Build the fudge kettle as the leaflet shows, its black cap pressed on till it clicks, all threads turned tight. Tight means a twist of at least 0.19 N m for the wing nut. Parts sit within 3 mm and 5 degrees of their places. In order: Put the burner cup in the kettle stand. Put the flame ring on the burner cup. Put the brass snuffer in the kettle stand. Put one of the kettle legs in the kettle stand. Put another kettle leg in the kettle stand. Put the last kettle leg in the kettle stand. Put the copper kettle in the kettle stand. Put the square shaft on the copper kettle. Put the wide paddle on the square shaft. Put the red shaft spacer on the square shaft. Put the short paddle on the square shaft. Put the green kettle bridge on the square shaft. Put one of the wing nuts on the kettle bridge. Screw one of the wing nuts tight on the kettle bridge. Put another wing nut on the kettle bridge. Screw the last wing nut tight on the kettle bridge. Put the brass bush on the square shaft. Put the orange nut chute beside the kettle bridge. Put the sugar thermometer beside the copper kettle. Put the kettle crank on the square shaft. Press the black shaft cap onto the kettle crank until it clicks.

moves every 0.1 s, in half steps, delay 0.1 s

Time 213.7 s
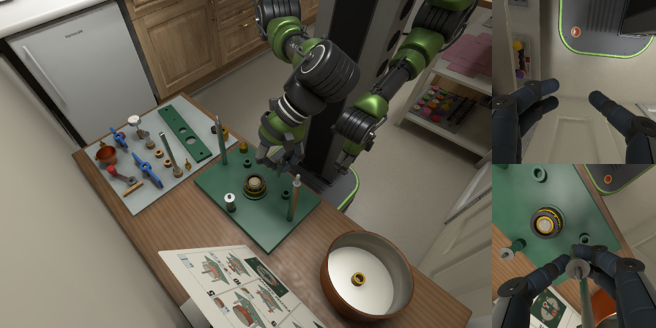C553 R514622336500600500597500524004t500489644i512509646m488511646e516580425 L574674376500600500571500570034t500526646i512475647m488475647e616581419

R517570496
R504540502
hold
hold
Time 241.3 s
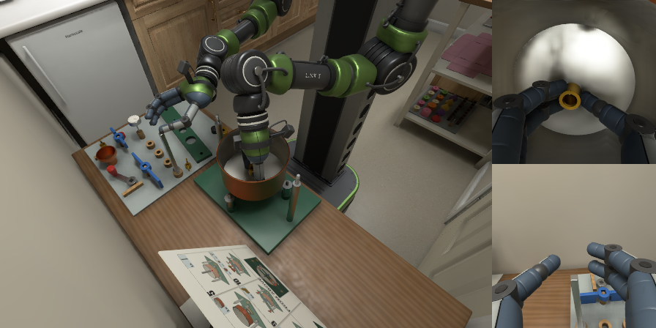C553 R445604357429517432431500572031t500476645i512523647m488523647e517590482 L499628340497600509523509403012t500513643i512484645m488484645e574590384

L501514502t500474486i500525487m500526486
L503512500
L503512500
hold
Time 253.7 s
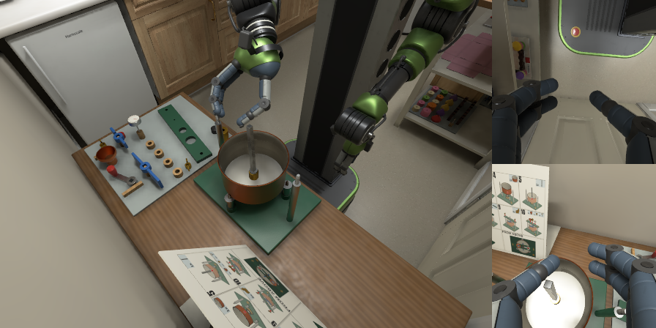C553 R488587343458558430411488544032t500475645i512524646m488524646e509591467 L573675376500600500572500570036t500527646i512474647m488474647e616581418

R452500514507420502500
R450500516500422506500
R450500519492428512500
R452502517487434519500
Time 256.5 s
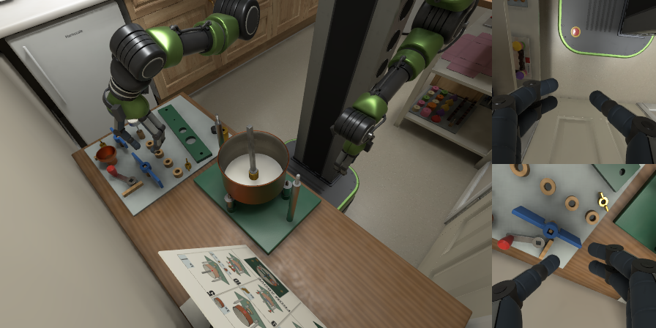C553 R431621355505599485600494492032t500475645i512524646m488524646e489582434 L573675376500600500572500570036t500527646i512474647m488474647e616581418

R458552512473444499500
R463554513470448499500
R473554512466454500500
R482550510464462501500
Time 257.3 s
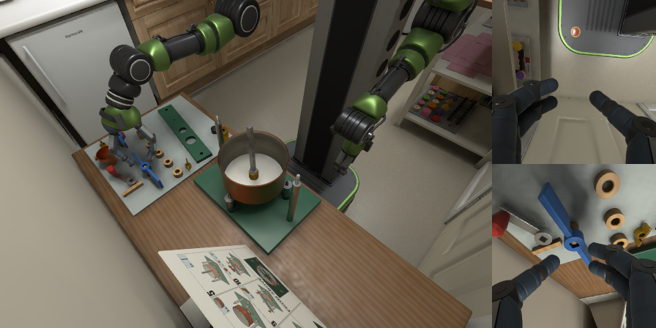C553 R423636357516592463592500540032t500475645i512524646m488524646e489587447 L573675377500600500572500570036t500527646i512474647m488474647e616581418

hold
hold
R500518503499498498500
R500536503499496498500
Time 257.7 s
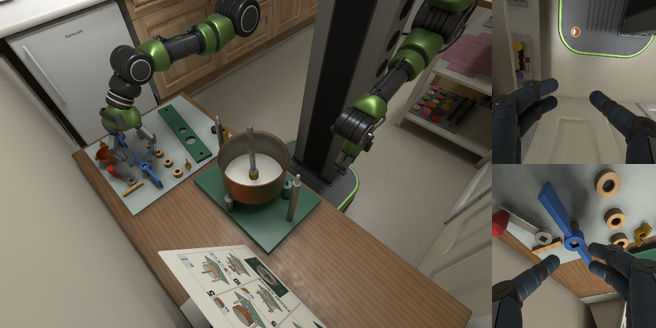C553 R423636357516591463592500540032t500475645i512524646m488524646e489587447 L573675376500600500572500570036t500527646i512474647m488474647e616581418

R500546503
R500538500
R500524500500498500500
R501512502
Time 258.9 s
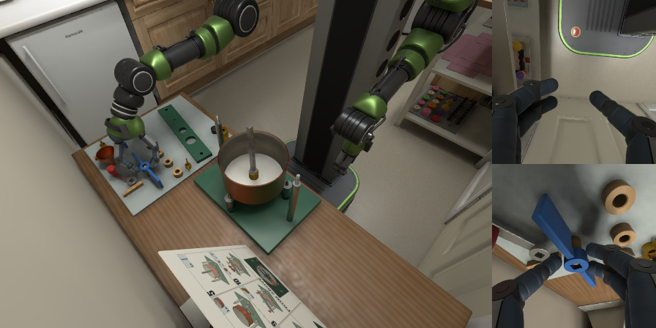C553 R422644357518591463591500542026t500478645i512521646m488521646e488586447 L573675376500600500572500570036t500527646i512474647m488474647e616581418

Ri500498500m500498500
Rt500508497i500495498m500494498
Rt500513495i500491497m500490497
Rt500513495i500490497m500489497
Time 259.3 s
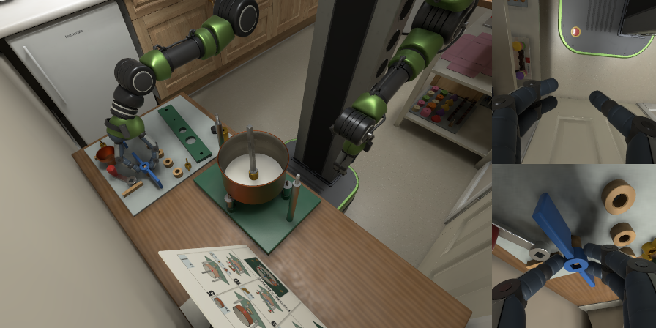C553 R422644357518591463591500542021t500481645i512519646m488520646e488586447 L573675376500600500572500570036t500527646i512474647m488474647e616581418

R501486502i500490497m500488496
R501466502t500512496
R512438498
R530416495
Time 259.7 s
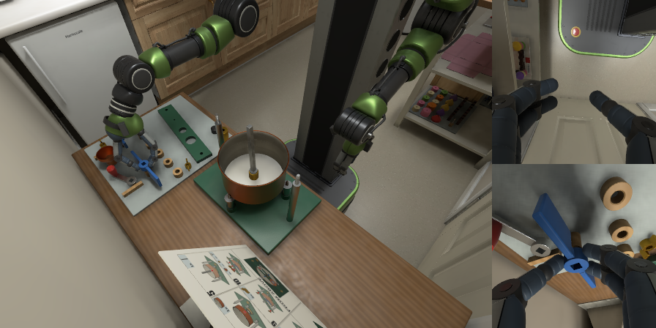C553 R422641357518591463591500542020t500482644i512518646m488519646e489586447 L573675376500600500572500570036t500527646i512474647m488474647e616581418

R552400493499502498500
R570392490
R581390487499502498500
R586392485499502498500
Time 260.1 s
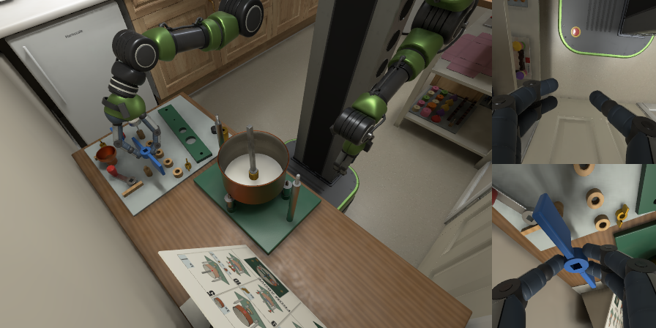C553 R431624355518591462591500541020t500482644i512518646m488519646e492587448 L573675376500600500572500570036t500527646i512474647m488474647e616581418

R589394485
R592396485
R596400487500502497500
R601404486499500496500
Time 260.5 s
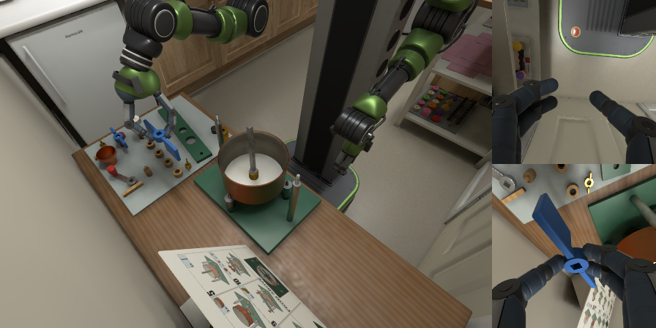C553 R446606352517591461592500540020t500482644i512518646m488519646e496588448 L573675376500600500572500570036t500527646i512474647m488474647e616581418

R606410483497500497500
R612418481497500497500
R618430481
R624444479
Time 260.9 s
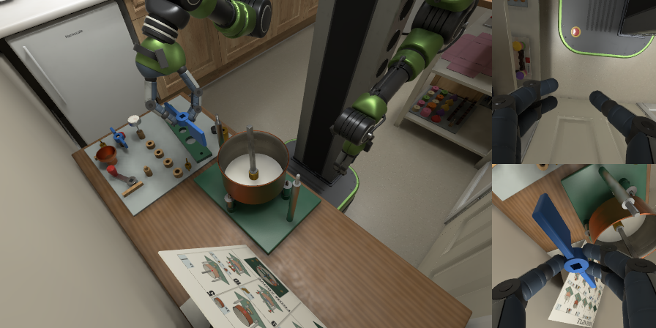C553 R464592349518590460592499540020t500482644i512518646m488519646e499588445 L573675376500600500572500570036t500527646i512474647m488474647e616581418

R628458478497498497500
R632468477
R619488483499498496500
R593510487t500510497i500492498m500490497
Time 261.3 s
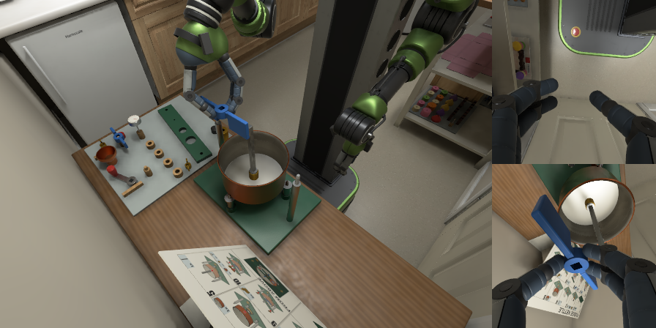C553 R486584345519589459592499540019t500482644i512518646m488519646e503587442 L573675376500600500572500570036t500527646i512474647m488474647e616581418

R560524494t500508497i500493498m500491497
Rt500507498m500492498
Ri500494498
R501500502
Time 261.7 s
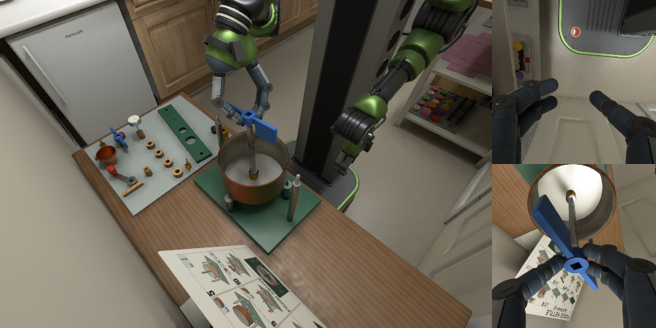C553 R496587343520589460591497540020t500482645i512518646m488519646e507588442 L573675376500600500572500570036t500527646i512474647m488474647e616581418

hold
hold
R500506500504502502500
R502512499511506504500
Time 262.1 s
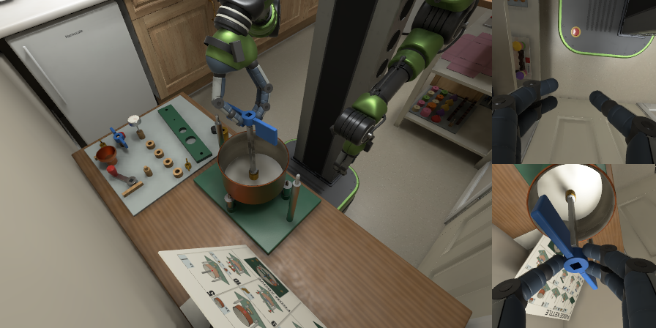C553 R496588343521589460591497540020t500481645i512518646m488519646e507588443 L573675376500600500572500570036t500527646i512474647m488474647e616581418

R502516499
R503516500
R501518502
R500516503
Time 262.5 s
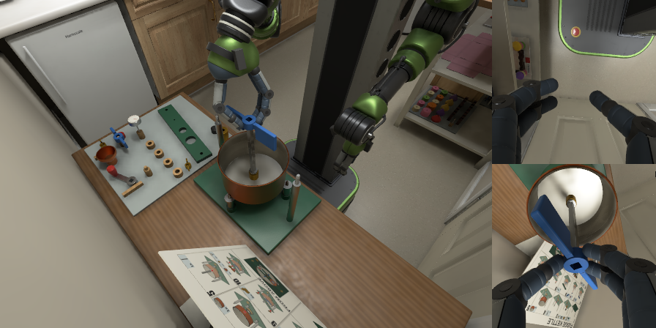C553 R496590343518591464592497538020t500481645i512518646m488519646e507587441 L573675376500600500572500570036t500527646i512474647m488474647e616581418

R500512503
hold
hold
hold
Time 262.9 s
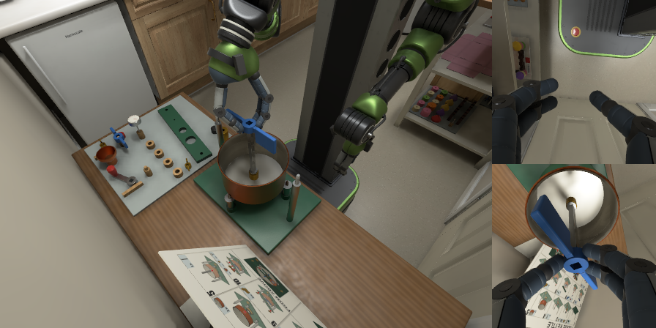C553 R496593343518591464592497538020t500481645i512518646m488519646e507587442 L573675376500600500572500570036t500527646i512474647m488474647e616581418

R504518499503500503500
R506536495507500505500
R509556492511500507500
R509566492510500505500
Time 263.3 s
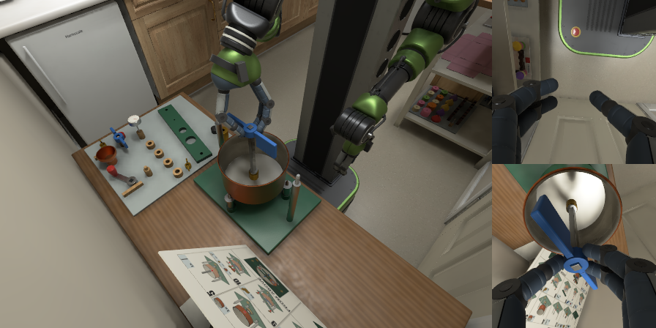C553 R497596342517593466593497538020t500481645i512518646m488519646e508588442 L573675376500600500572500570036t500527646i512474647m488474647e616581418

R506580495
R503592500
R500600503
R500602506498500501500t500509497m500491497
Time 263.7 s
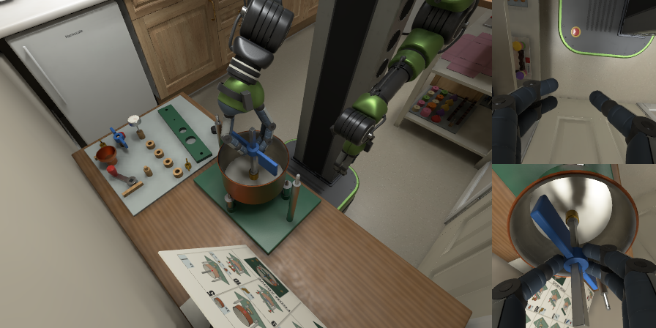C553 R498611341515594470593497538020t500481645i512518646m488519646e508588444 L573675376500600500572500570036t500527646i512474647m488474647e616581418

R500588506t500510497i500492498m500490497
R501568504t500512496i500491497m500489496
R503540503t500512495
Rt500510496i500493497m500490496
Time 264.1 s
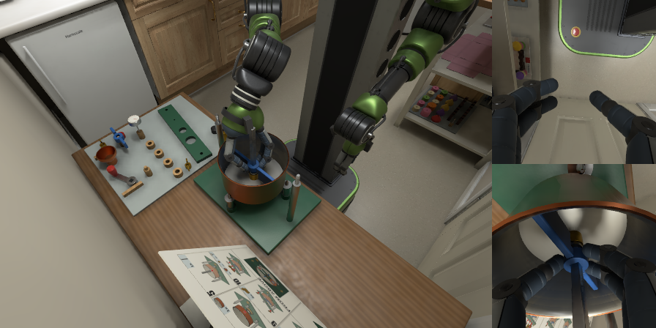C553 R498625341515594469593498538019t500482645i512518646m488519646e508589449 L573675376500600500572500570036t500527646i512474647m488474647e616581418

R500504503t500508497i500494498m500492497
hold
Rt500508498
hold
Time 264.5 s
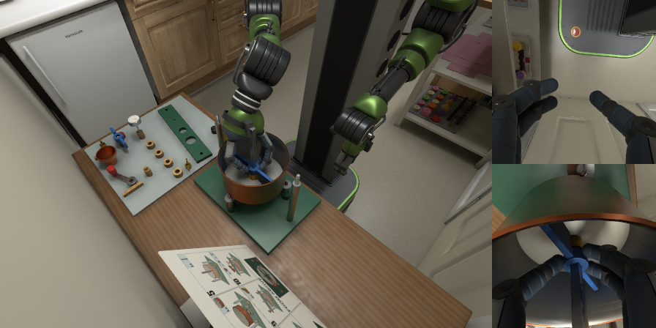C553 R498627341515594469593498538020t500481645i512518646m488519646e508589450 L573675376500600500572500570036t500527646i512474647m488474647e616581418

hold
hold
Rt500506498i500496499m500494498
Rt500502499i500499499m500498499
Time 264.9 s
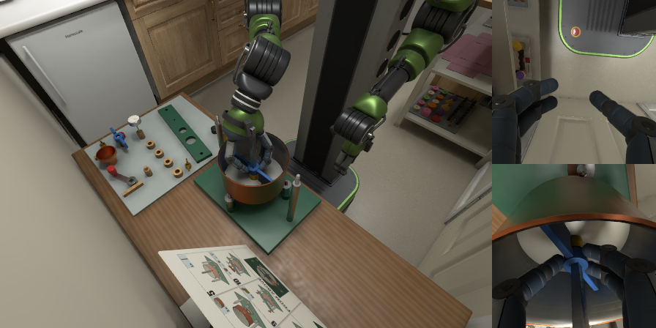C553 R498626341514594469593498538020t500481645i512517646m488518646e508589450 L573675376500600500572500570036t500527646i512474647m488474647e616581418

Rt500499500i500501500m500501500
Rt500498500i500502500m500502500
Rt500497500i500503500m500503500
Ri500503500
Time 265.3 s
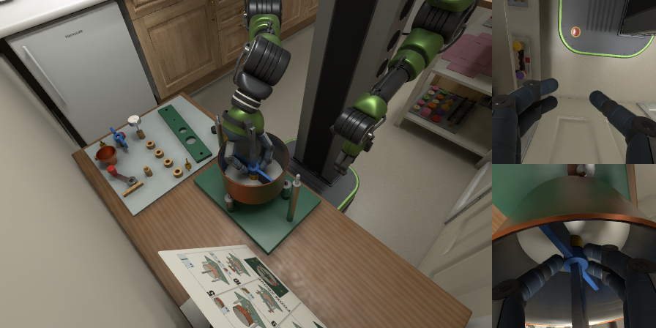C553 R498626341514594469593498538024t500479645i512519646m488520646e508589450 L573675376500600500572500570036t500527646i512474647m488474647e616581418

Rt500498500m500502500
Rt500498500i500502500
R501498502
R501484502i500502500m500501500
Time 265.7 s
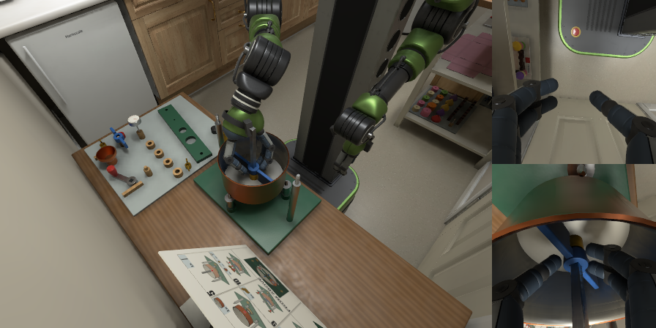C553 R498626341514594469593498538029t500477645i512522646m488522646e508589450 L573675376500600500572500570036t500527646i512474647m488474647e616581418

R501468502i500501501
R500450503i500501501
R500438503t500499500
R500432503
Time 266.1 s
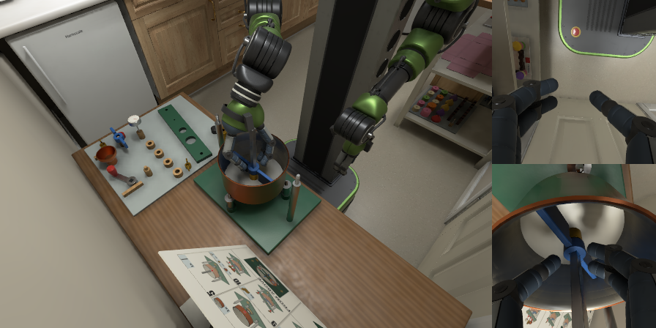C553 R498621341514594469593498538030t500476645i512524647m488523646e508589449 L573675376500600500572500570036t500527646i512474647m488474647e616581418

R500430500
R500430500
R501430502
R500430503
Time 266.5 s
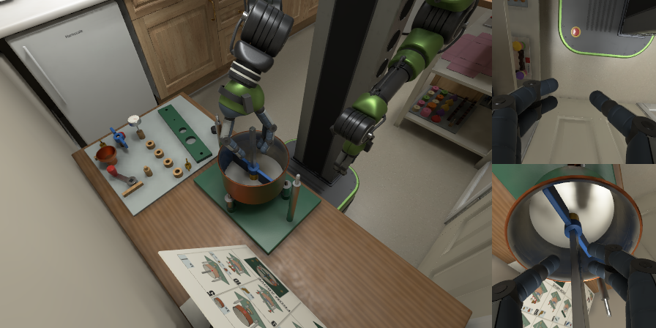C553 R498609341514594469593498538031t500475645i512524647m488523646e508589446 L573675376500600500572500570036t500527646i512474647m488474647e616581418

R501430502
R500430503
R500430503500502500500
R497430503499510498500
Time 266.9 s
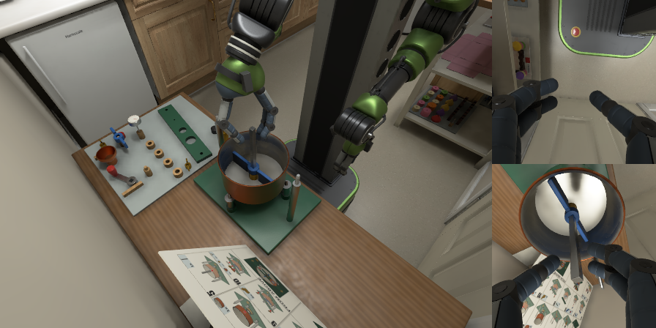C553 R498597341514594469593498538031t500475645i512524647m488523646e508587441 L573675376500600500572500570036t500527646i512474647m488474647e616581418

R491436505497520500500
R479454512499534498500
R466474521499548498500
R454494529497560497500
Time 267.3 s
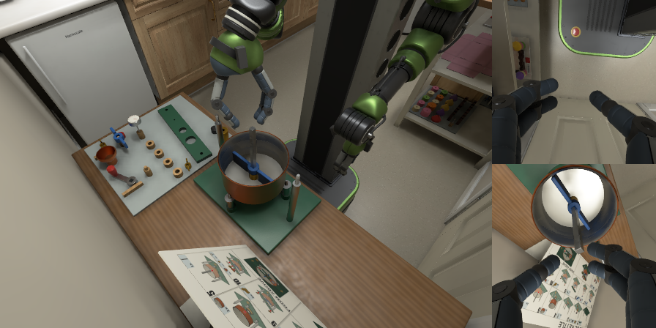C553 R495588342511593466597498525031t500475645i512524647m488523646e508586436 L573675376500600500572500570036t500527646i512474647m488474647e616581418

R446506532495568497500
R442512533489572499500
R442516533483572499500
R441516532476570499500
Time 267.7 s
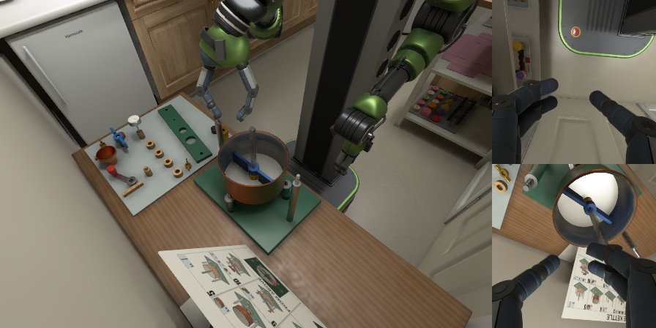C553 R486588347498592460599496486031t500475645i512524647m488523646e508586437 L573675376500600500572500570036t500527646i512474647m488474647e616581418

R442516531469568500500
R442516531463566500500
R443516532459566498500
R442516533455566493500
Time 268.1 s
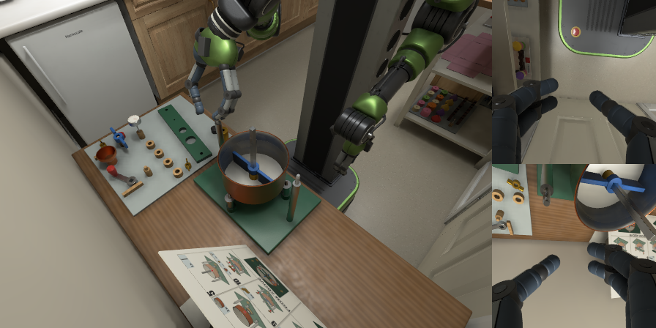C553 R476591352480583448585489449031t500475645i512524647m488523646e507588444 L573675376500600500572500570036t500527646i512474647m488474647e616581418

R443516532453566488500
R443518532448568481500
R443518532444572474500
R443518532440576467500
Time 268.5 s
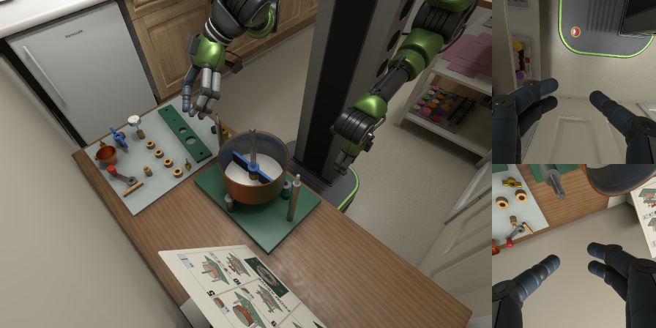C553 R465594357463569438558465427031t500475645i512524647m488523646e507590453 L573675376500600500572500570036t500527646i512474647m488474647e616581418

R445518531438580461500
R445518531438586455500
R446518530439592449500
R445520528441598443500
